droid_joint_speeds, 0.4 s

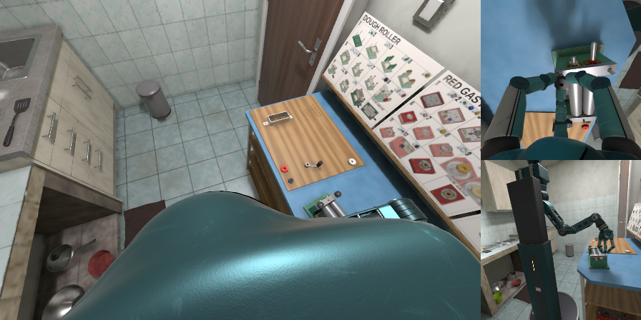R joints 96 27 88 -15 -77 -159, 3 -498 128, 0 0 -100, 48 88 0, 18, tips 0 -17 151, 15 9 151, -16 9 151. Torso joints 756. Base. Camera 91 -22 812, 45 -16 -88, -34 -94 0

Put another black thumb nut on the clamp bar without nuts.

[0.00, -0.01, -0.01, 0.00, 0.02, 0.01, 0.98, 0.000, 0.000, 0.000, 0.000, 0.000, 0.000, 0.000, 0.000, 0.000, 0.000, 0.000, 0.000, 0.000]
